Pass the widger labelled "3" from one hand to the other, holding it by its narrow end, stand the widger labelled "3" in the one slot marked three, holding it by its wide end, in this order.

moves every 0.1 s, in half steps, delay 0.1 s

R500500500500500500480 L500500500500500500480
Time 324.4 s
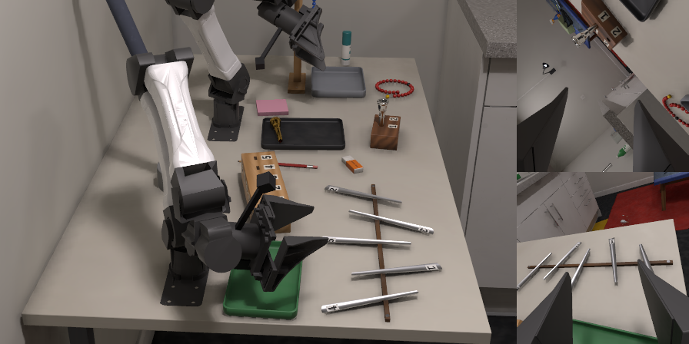C529 R521670519592529527524513404075 L536669690580541455510564576075

R504502507493494502500 L501498493500504503500
R509504517480486503500 L502496483500508506500
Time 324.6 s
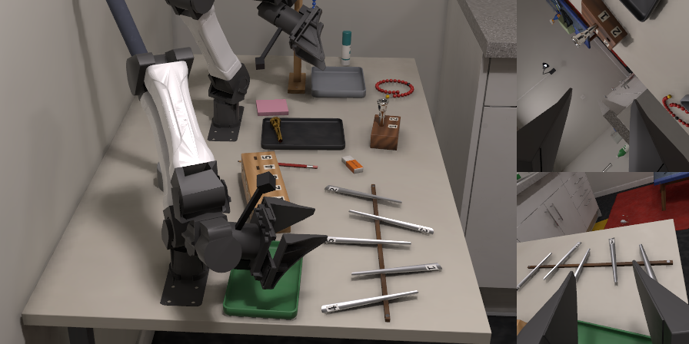C529 R521670519592529527524513404055 L536669690579541455510564576056

R512506525470478505500 L502494474502512507500
R513508529465474505500 L503494470502514510500
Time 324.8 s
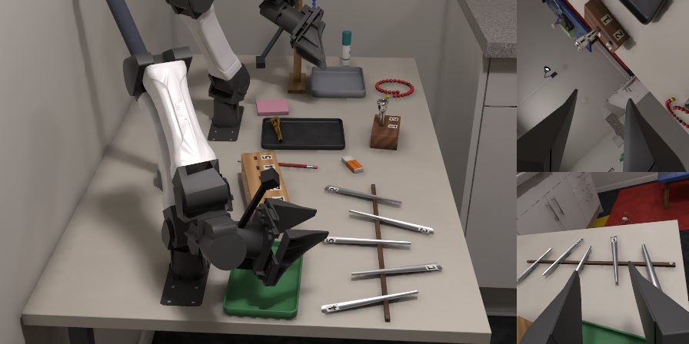C529 R522671521590532530529507405055 L536668688577542452512564576055

R514510532465472505500 L503494467502516513500
R514512532465472505500 L502494466502516513500
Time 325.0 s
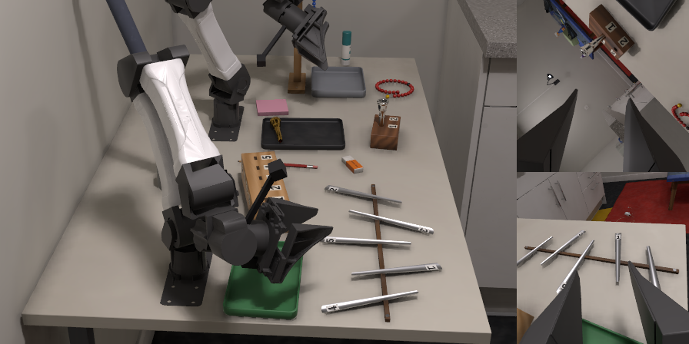C529 R523671523587537534538497407055 L536667685573545449514564576055

R515512531463472504500 L501494465502516513500
R515510531463472504500 L501492465500516511500
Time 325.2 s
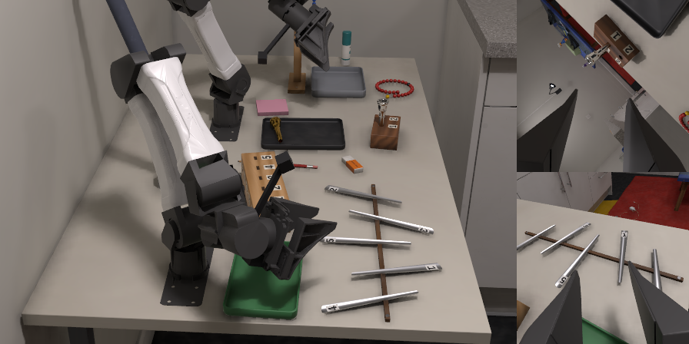C529 R524672527583542537546488412055 L537667682569547445516564575055

R516508529463472504500 L501492467500516511500
R516508529463472504500 L501494467500516511500
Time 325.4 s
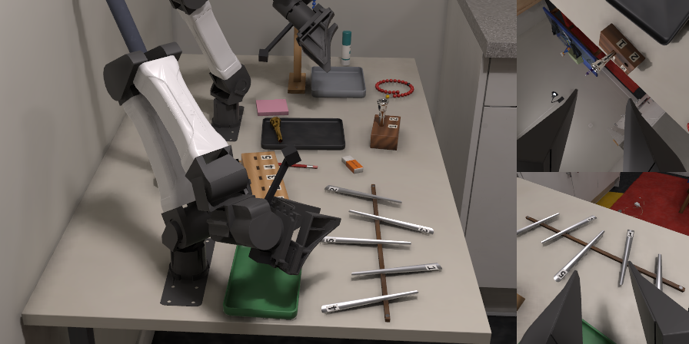C529 R526673530579547540554479419055 L537666678564550441519564575055

R515510528463472504500 L499496466502514513500
R515512528463472501500 L501496465502516513500
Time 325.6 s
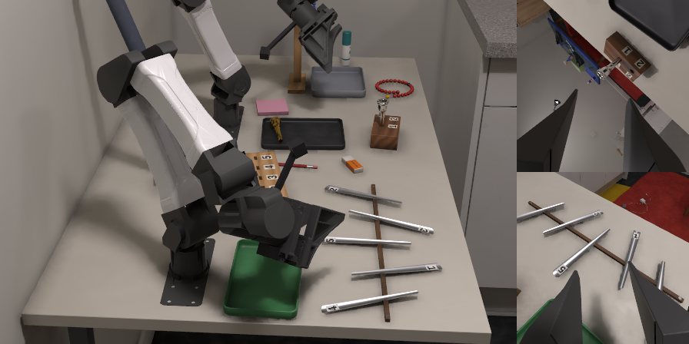C529 R527674532574553541562471427055 L537665675559552438521564574055

R515512528463470501500 L503494465500516511500
R513510529463470501500 L503492465500516511500
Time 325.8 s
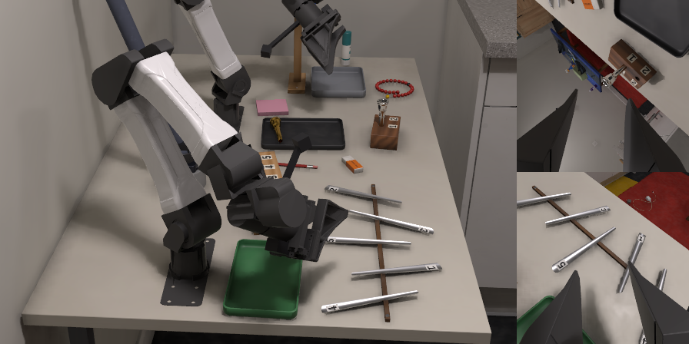C529 R528675535570558542568464436055 L537665672554554435523565573055

R512510528463470501500 L501492465500516511500
R512512528463472501500 L499492463502516513500
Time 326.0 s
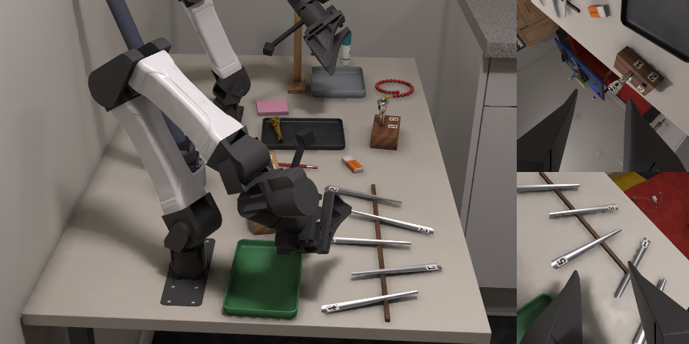C529 R530676538566563541574457448055 L537664669548556432525565572055

R513512529465472502500 L499492463502516513500
R513510529465470502500 L501490465500516511500
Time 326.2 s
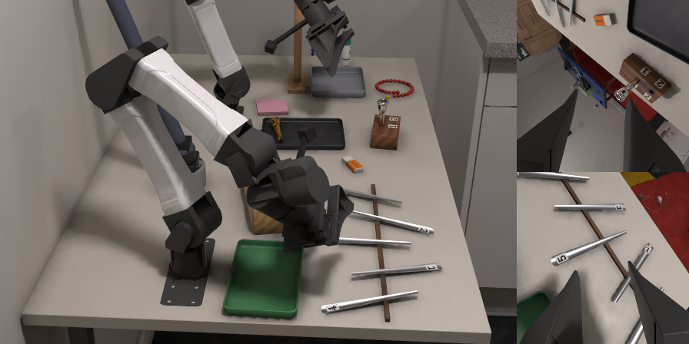C529 R531677541562568540578452460055 L537663665542557430527566570055

R512510528465470499500 L501490465500516511500
R512512528465470499500 L501492465502516510500
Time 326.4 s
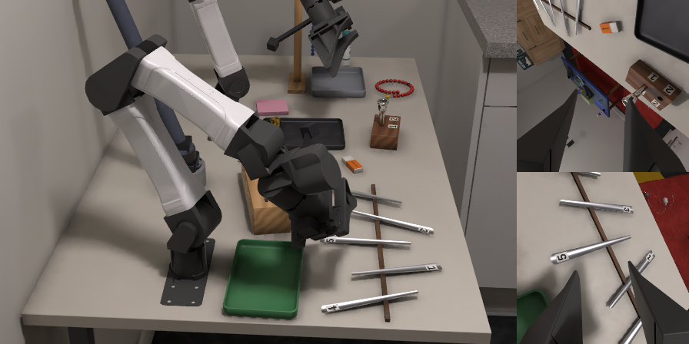C529 R532678544557573538582449474055 L537662662537558428529567568055

R512512528465470499500 L500492462502516510500
R513510529463470501500 L500492462500516511500
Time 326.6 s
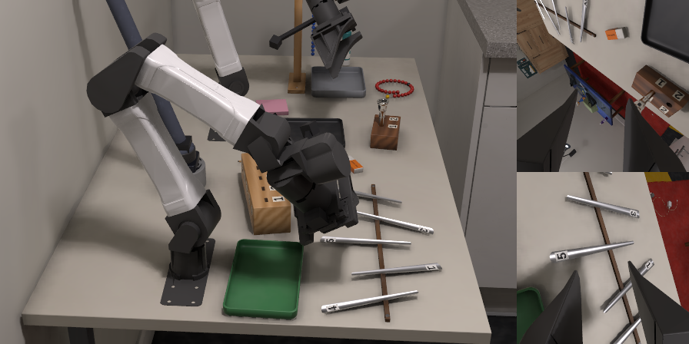C529 R533679546554576535584446488055 L537661658531560426531567567055

R512510528463472501500 L503490462500518511500
R512510528466472501500 L503492462500518511500
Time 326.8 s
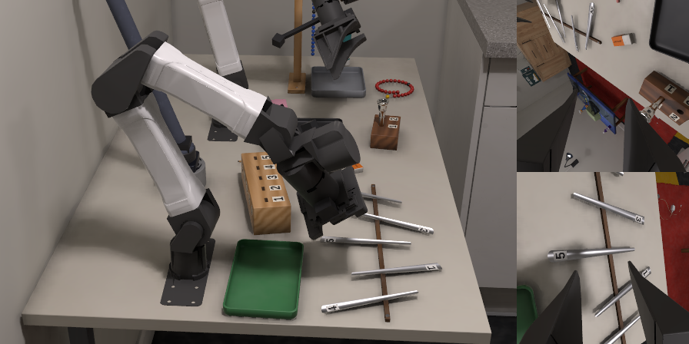C529 R535680549551580531584446502055 L537660654525560424533569565055

R511510529466470501500 L502492460502516510500
R511510529465470499500 L500492459502516510500
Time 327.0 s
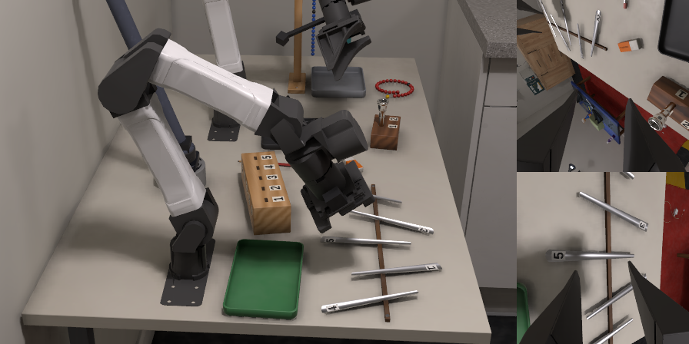C529 R536680552548583527583447515055 L538659651518561423534570563055

R512512528463470501500 L500490459499516510500
R512512525463472501500 L500490459499518510500
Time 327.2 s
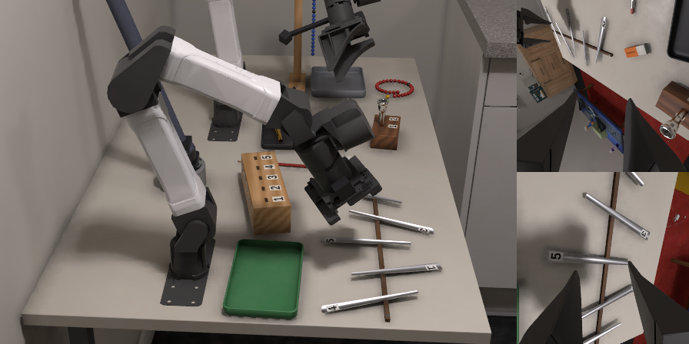C529 R537681555546586521581449529055 L538658647512561422536571561055

R512510525465472499500 L499490458499518510500
R511512527465470499500 L499490458499518510500
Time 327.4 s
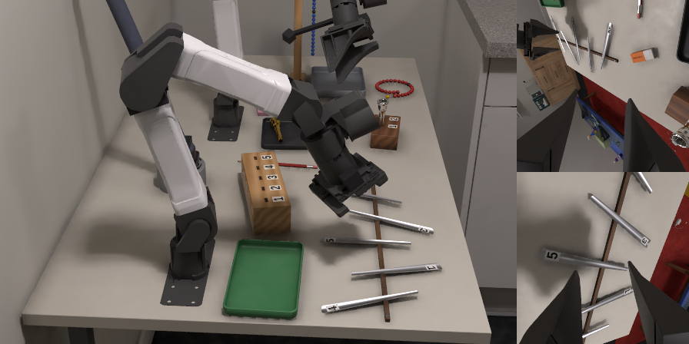C529 R538682557544588516578453542055 L538658643506561421538572559055

R509512528465470499500 L499490455499516510500
R509510531463470501500 L500490453496516510500
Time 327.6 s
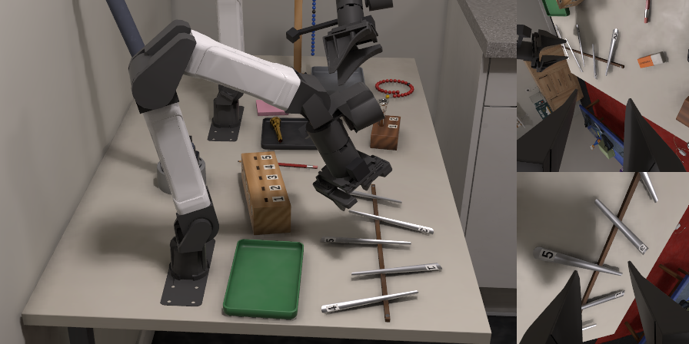C529 R539683560544589510573458554055 L538657639499561421539573556055

R511508529463470501500 L500490453496516510500
R509508528465472499500 L500490456496516510500
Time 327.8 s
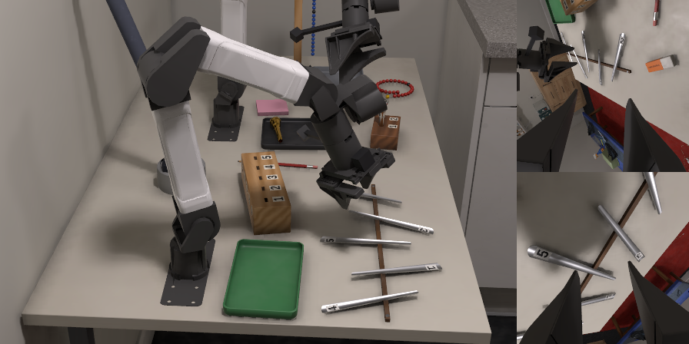C529 R540684563543590504567465565055 L538656635494561421540574553055

R509510528465472499500 L500490459496516510500
R511510527463470501500 L499490460496514507500
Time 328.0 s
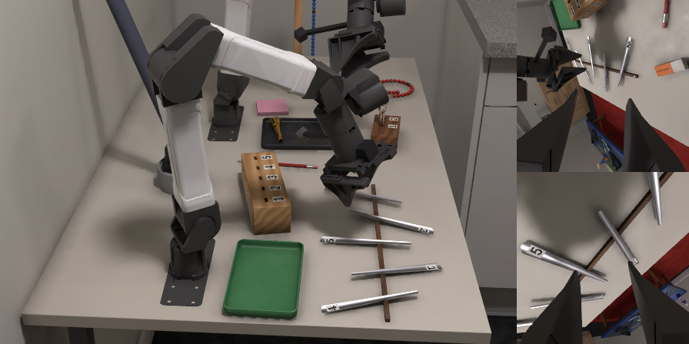C529 R541685565543590498561473574055 L538655631488560421541576551055

R511510527463470501500 L499492463496514507500
R509510525466474501500 L499492466497512506500
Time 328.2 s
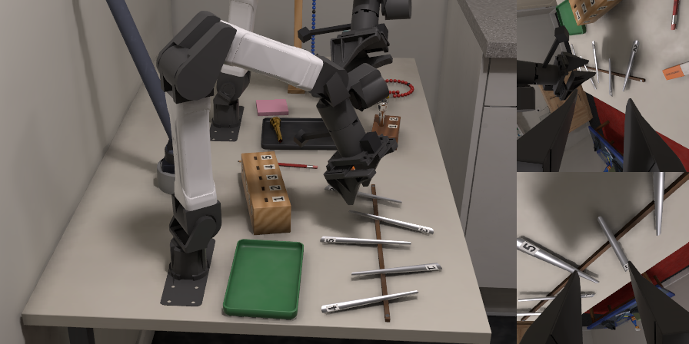C529 R543686568544590491554482583055 L538654628483559421542577548055

R509510522470478499500 L499494469497510506500
R508506518475480501500 L498494470496510504500
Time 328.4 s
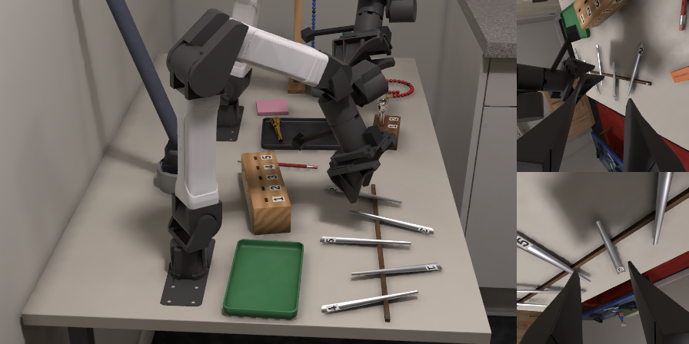C529 R544687571544588486547491588055 L538654625479558421542578546055

R505504513482484499500 L497496477
R503502506 L498496487497504503500
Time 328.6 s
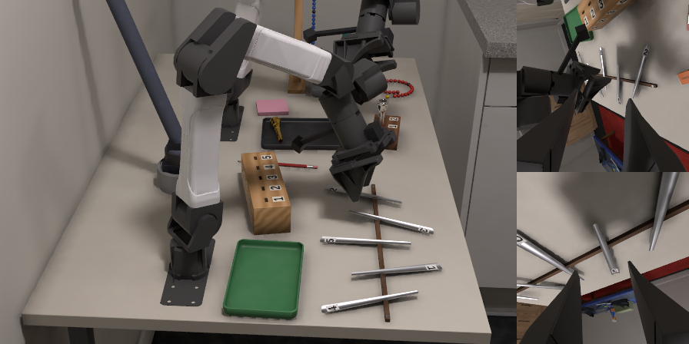C529 R544687572546587482541497591055 L538653622476557421542579544055

hold
hold
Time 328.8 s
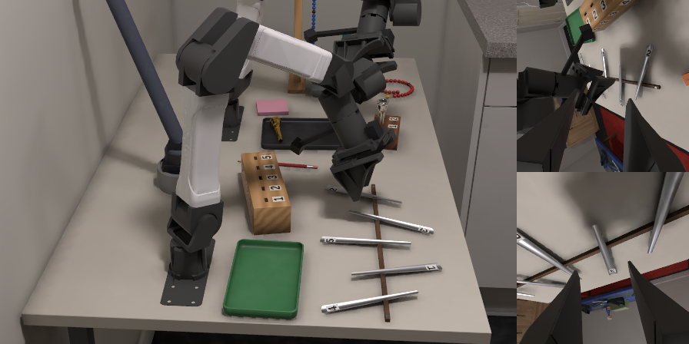C529 R544687573546587481539499592055 L538653621475556421542579544055

R501504499497500500481
R500522500497498500500
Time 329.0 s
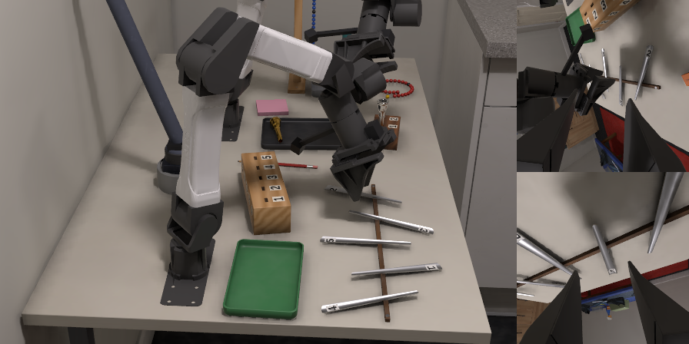C529 R544687573546587481539499592053 L538653621475556421542579544055

R499542501497496500500
R499554501
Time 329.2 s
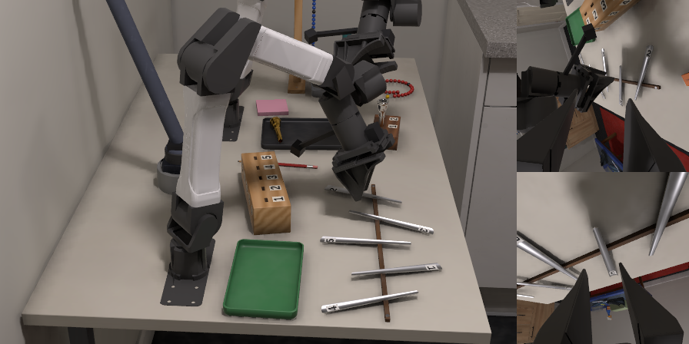C529 R544690573546587481539500592036 L538653621475556421542579544055

R500554503497496500500
R500546500
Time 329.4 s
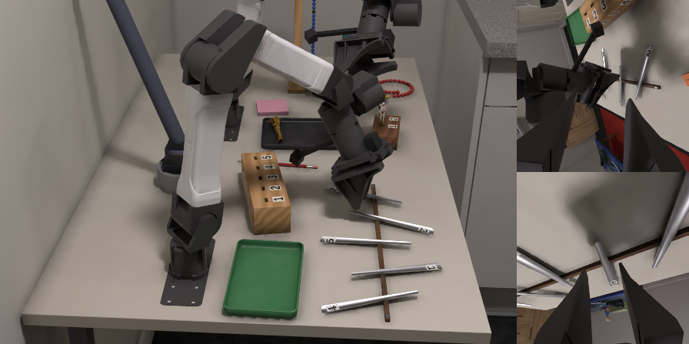C529 R544695573546587481538500593036 L538653621475556421542579544055

R501536499
R500522497
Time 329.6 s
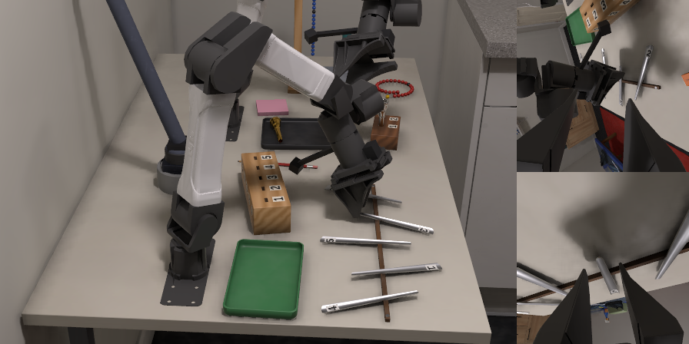C529 R544699573546587481537501593036 L538653621475556421542579544055

hold
hold
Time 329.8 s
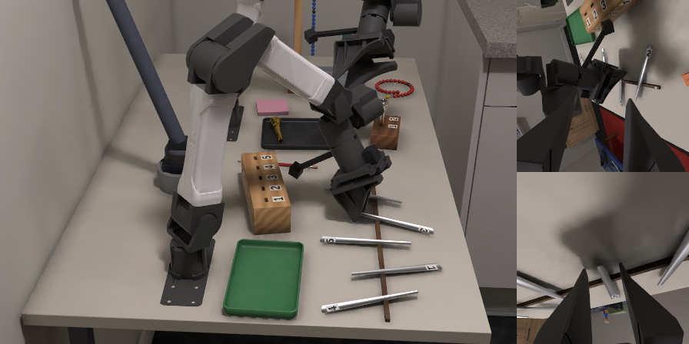C529 R544701573546587481537501593036 L538653621475556421542579544055

hold
R503502500499500499464
hold
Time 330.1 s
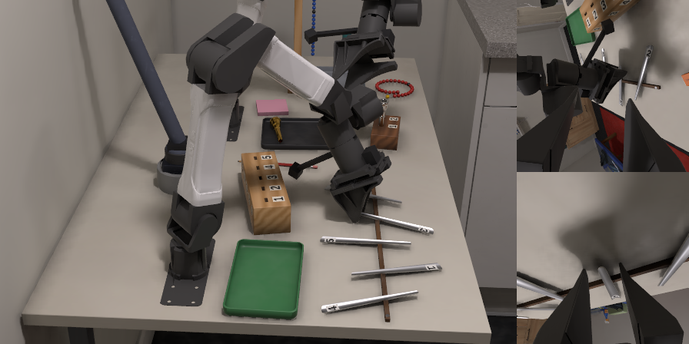C529 R544701573546587481537501593036 L538653621475556421542579544055

hold
R501500499
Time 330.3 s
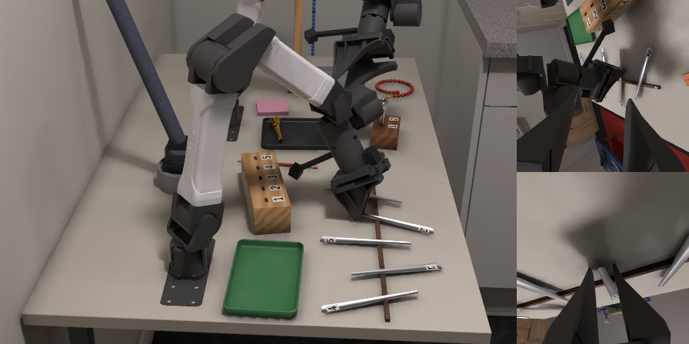C529 R544701573546587481537501593012 L538653621475556421542579544055

R501496499
R501472499
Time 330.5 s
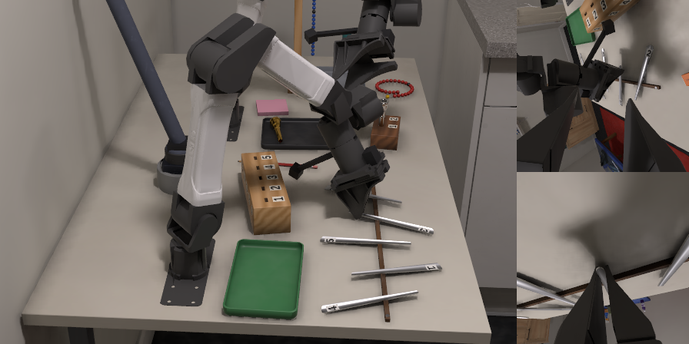C529 R544701573546587481537501593008 L538653621475556421542579544055

R501444499500496497500
R497426497501488493500
